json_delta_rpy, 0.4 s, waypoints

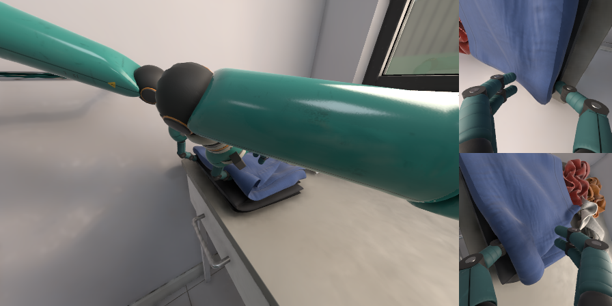R 508 107 880, 69 -10 -72, 45 -72 54, 69, tips 0 -47 145, 12 39 147, -12 39 147. L 589 267 866, 57 -9 -82, -68 51 -53, 62, tips 0 41 145, 12 -39 147, -12 -38 147. Base. Head 20 26. Camera 195 32 1069, 85 31 -44, 34 -94 0

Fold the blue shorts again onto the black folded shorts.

{"right": {"position": {"x": 0.0, "y": 0.2, "z": 4.0}, "grip": 0.48, "thumb": {"thumb_x": 0.0, "thumb_y": 7.3, "thumb_z": 0.9}, "index": {"index_x": 0.0, "index_y": 0.2, "index_z": 0.0}, "middle": {"middle_x": 0.0, "middle_y": -0.2, "middle_z": 0.0}}, "left": {"position": {"x": -0.1, "y": -0.7, "z": 6.5}, "grip": 0.48, "thumb": {"thumb_x": 0.0, "thumb_y": -1.1, "thumb_z": 0.0}, "index": {"index_x": 0.0, "index_y": 0.4, "index_z": 0.0}, "middle": {"middle_x": 0.0, "middle_y": -0.1, "middle_z": -0.1}}}
